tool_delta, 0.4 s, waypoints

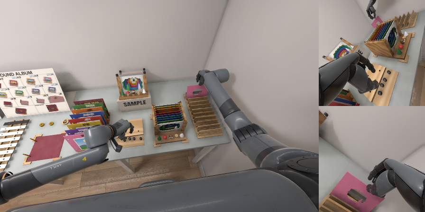R 277 621 634, -2 98 17, -15 -17 97, 12, tips 17 33 123, 25 61 124, 6 61 124, -13 40 67. L -170 638 264, 1 100 0, -45 0 -89, 12, tips 17 -26 123, 25 -67 124, 6 -43 74, -13 -40 66. Base. Head -8 55. Camera 776, 0 82 57, 100 0 0

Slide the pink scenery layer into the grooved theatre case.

R500490522499500500501t500500500i500500500m500500500r500500499 L500500500t500500500i500500500m500500500r500500499 B500500500
